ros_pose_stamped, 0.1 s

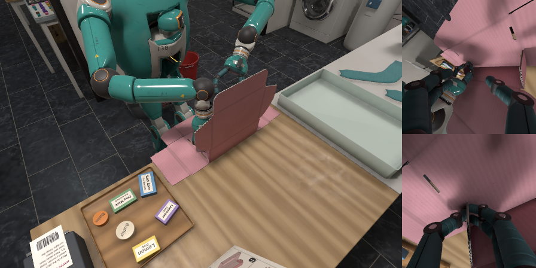R 581 -185 821, 17 -8 -98, 54 84 2, 0, tips 0 -8 144, 12 5 144, -12 5 145. L 500 -13 926, 28 -74 -62, 73 58 -37, 60, tips 0 39 146, 12 -38 146, -12 -37 147. Base. Camera 956 -532 1480, -50 43 -75, 67 75 -2
right_pose: {position: {x: 0.5806, y: -0.1848, z: 0.8214}, orientation: {x: 0.280, y: 0.956, z: -0.015, w: 0.091}}
right_gripper: {position: 0.0000}
right_thumb: {thumb_x: 0.0000, thumb_y: -0.0083, thumb_z: 0.1441}
right_index: {index_x: 0.0115, index_y: 0.0050, index_z: 0.1444}
right_middle: {middle_x: -0.0115, middle_y: 0.0053, middle_z: 0.1455}
left_pose: {position: {x: 0.4996, y: -0.0128, z: 0.9263}, orientation: {x: 0.318, y: 0.841, z: -0.329, w: 0.289}}
left_gripper: {position: 0.0596}
left_thumb: {thumb_x: 0.0000, thumb_y: 0.0393, thumb_z: 0.1458}
left_index: {index_x: 0.0115, index_y: -0.0376, index_z: 0.1464}
left_middle: {middle_x: -0.0115, middle_y: -0.0374, middle_z: 0.1466}
base: {forward: 0.0000, left: 0.0000, turn_left: 0.000}

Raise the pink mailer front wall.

right_pose: {position: {x: 0.5806, y: -0.1852, z: 0.8195}, orientation: {x: 0.280, y: 0.956, z: -0.015, w: 0.091}}
right_thumb: {thumb_x: 0.0000, thumb_y: 0.0214, thumb_z: 0.1248}
right_index: {index_x: 0.0115, index_y: -0.0164, index_z: 0.1326}
right_middle: {middle_x: -0.0115, middle_y: -0.0183, middle_z: 0.1321}
left_pose: {position: {x: 0.4656, y: -0.0321, z: 0.9150}, orientation: {x: 0.172, y: 0.854, z: -0.401, w: 0.283}}
left_gripper: {position: 0.0604}
left_thumb: {thumb_x: 0.0000, thumb_y: 0.0394, thumb_z: 0.1459}
left_index: {index_x: 0.0115, index_y: -0.0375, index_z: 0.1463}
left_middle: {middle_x: -0.0115, middle_y: -0.0373, middle_z: 0.1463}
